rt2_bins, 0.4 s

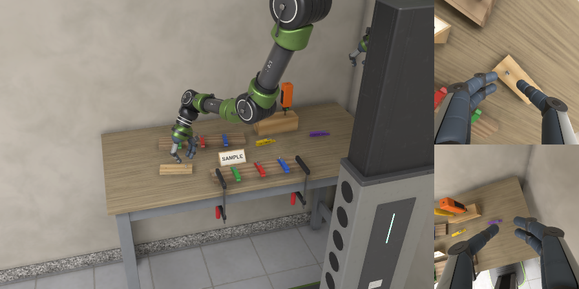R 508 -272 361, 50 -5 -87, -21 -98 -6, 25, tips 0 -22 145, 12 20 146, -12 21 146. L 481 473 63, 2 -3 -100, -47 88 -4, 32, tips 0 25 146, 12 -23 147, -12 -24 147. Base. Camera -956 724 1038, 82 -22 -53, -27 -96 -1

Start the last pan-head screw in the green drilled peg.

0 128 128 128 128 128 128 205 128 128 128 128 128 128 128 128 128 128 128 128 128 128 128 214 128 127 127 128 128 127 128 128 127 128 128 128
